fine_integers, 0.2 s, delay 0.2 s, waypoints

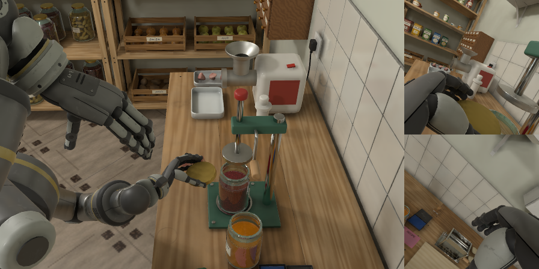R 432 -11 617, 0 0 -100, 100 0 0, 81, tips 13 -10 103, 18 89 104, 3 90 105, -11 90 102, -24 88 86. L 548 364 187, 93 16 -32, 10 -98 -19, 74, tips 13 6 105, 17 -80 105, 4 -83 105, -11 -84 102, -23 -77 91. Camera 550 -396 947, 0 77 -64, 100 -1 -1
43198,-1132,61650,-22214,-22194,6,8060,1252,-1035,10329,1775,8898,10428,330,8962,10528,-1056,8989,10218,-2368,8784,8577,54789,36400,18745,-23870,442,-16883,7449,1345,552,10478,1723,-8046,10540,368,-8267,10515,-1052,-8400,10172,-2286,-7711,9094

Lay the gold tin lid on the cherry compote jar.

43174,-1128,61672,-22212,-22201,-2,8060,1252,-1034,10330,1776,8898,10428,330,8961,10529,-1056,8989,10218,-2368,8783,8577,54627,36334,18691,-23932,387,-16774,7196,1285,315,10533,1726,-8050,10537,363,-8303,10527,-1037,-8252,10208,-2331,-7814,9028
